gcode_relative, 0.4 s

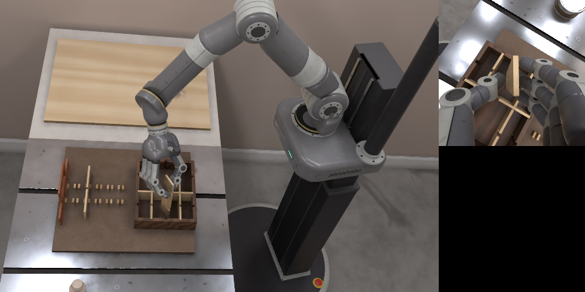R 531 55 1024, -9 54 -84, 96 26 7, 18, tips 0 -21 176, 30 19 179, 0 20 178, -30 19 178. Base. Camera 855 966 2384, -30 -58 -76, -95 28 16

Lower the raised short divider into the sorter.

G91 G1 X2.9 Y-7.5 Z-6.9 A27.7 B8.5 C2.3 S18.1
